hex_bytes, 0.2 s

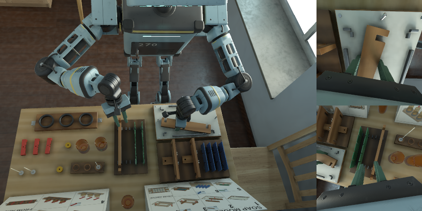R -61 953 399, 23 90 -36, -86 1 -51, 28. L 221 1084 455, 0 100 0, 11 0 99, 50. Base. Camera 1914, 10 88 46, 99 -11 0

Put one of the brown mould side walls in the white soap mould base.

800800800800800800BED800800800800800800A43800800800
